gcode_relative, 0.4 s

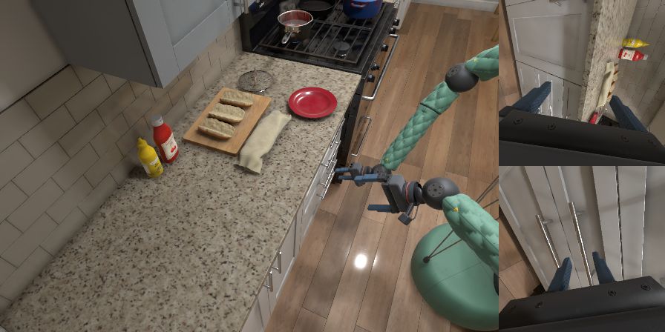R 757 15 58, 88 3 -48, 48 2 88, 40. L 593 421 512, 85 0 -53, 53 -8 84, 110. Base. Camera 567 1069 1366, 37 -53 -76, -87 -49 -8

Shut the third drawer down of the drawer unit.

T1 G91 G1 X-10.1 Y-0.1 Z5.5
